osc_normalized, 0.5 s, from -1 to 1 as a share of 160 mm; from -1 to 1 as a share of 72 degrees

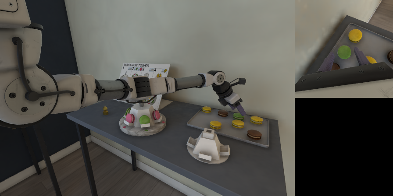R 904 -451 906, 32 -54 -77, -87 -48 -2, 62. Base. Camera 104 -311 1225, 87 38 -32, 39 -92 -5

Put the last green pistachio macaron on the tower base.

[0.032, -0.037, -0.172, 0.000, 0.000, 0.000, -0.12, 0.000, 0.000, 0.000]
